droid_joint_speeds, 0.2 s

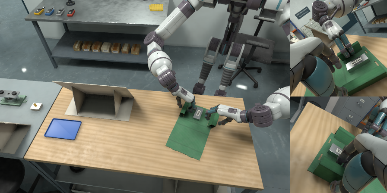R joints 49 34 -43 95 -100 75 127, 627 -81 37, 0 6 -100, -1 100 6, 39, tips 22 28 154, 30 87 155, 6 88 155. L joints 63 44 -61 86 115 -59 -70, 675 107 85, 1 -33 -94, 0 94 -33, 50, tips 21 -23 153, 30 -93 155, 6 -93 154. Torso joints 545. Base. Camera 1416 72 1042, -57 -32 -76, -46 89 -3

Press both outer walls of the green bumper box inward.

[-0.06, -0.04, 0.04, -0.12, 0.10, -0.07, -0.16, 0.67, 0.000, 0.000, 0.000, 0.000, 0.000, 0.000, 0.000, 0.000, 0.000, -0.39, 0.21, 0.13, 0.25, 0.22, 0.18, -0.28, 0.58, 0.000, 0.000, 0.000, 0.000, 0.000, 0.000, 0.000, 0.000, 0.000, 0.002, 0.000, 0.000, 0.00]
